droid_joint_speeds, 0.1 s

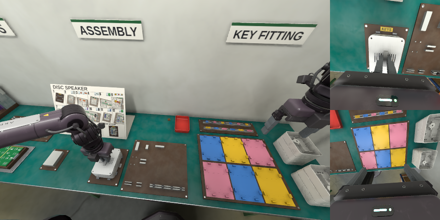R joints -11 132 16 114 -72 38 130, 413 -356 305, 0 0 -100, 0 -100 0, 110. L joints 93 76 -111 124 -74 -9 -44, 351 312 68, 0 0 -100, 1 -100 0, 11. Torso joints 739. Base. Camera 135 9 646, 70 8 -71, 11 -99 0

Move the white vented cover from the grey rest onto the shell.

[0.00, 0.00, 0.00, 0.00, 0.00, 0.00, 0.00, 0.00, 0.00, 0.00, 0.00, 0.00, 0.00, 0.00, 0.00, 0.94, 0.000, 0.000, 0.000, 0.00]
